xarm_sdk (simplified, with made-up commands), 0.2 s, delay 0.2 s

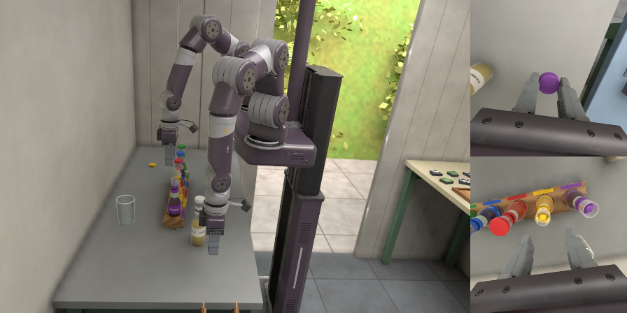R 375 22 223, 0 0 -100, 0 100 0, 50. L 208 373 106, -1 1 -100, 0 100 1, 31. Base. Camera 245 1191 744, -9 -92 -39, -99 6 8
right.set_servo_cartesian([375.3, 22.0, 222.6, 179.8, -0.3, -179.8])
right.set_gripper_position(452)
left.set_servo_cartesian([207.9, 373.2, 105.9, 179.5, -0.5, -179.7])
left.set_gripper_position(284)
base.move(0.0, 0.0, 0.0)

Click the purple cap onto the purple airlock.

right.set_servo_cartesian([405.6, -71.3, 215.6, 180.2, -0.6, -179.8])
left.set_servo_cartesian([262.6, 327.8, 171.7, 180.1, -0.2, -179.8])
left.set_gripper_position(199)
base.move(0.0, -0.1, 0.0)
